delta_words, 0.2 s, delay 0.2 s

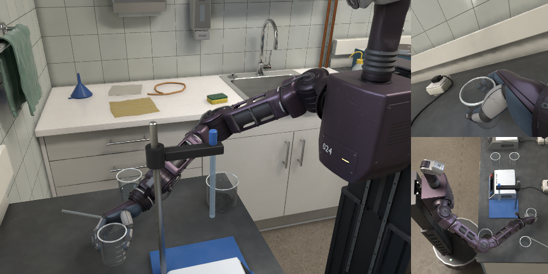R -217 580 612, 1 50 -87, -100 -3 -3, 47, tips 14 8 104, 18 66 105, 3 70 106, -11 71 102, -23 67 92. Camera 1546, 0 44 90, 100 0 0

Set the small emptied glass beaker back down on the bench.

R down 15 away 1 tipaway 0 close 15t502538490i499480496m500487498r500496500l501498500
